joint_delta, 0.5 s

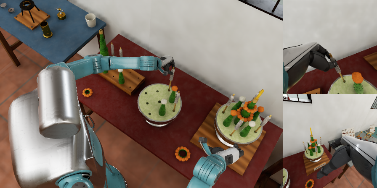R joints 75 50 -44 98 -114 76 -113, 573 -236 552, 17 55 -82, 96 -29 0, 96, tips 15 -12 123, 21 106 124, 4 106 125. L joints 45 34 -37 95 13 -80 80, 610 284 342, 34 -17 -93, -73 -66 -14, 0, tips 22 -36 124, 21 -59 127, 5 -40 64. Torso joints 439. Camera 165 -466 1533, 18 48 -86, 94 -33 1

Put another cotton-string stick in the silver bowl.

Rt500500500 L484498496501483513510500t501488496i500510497m500500500
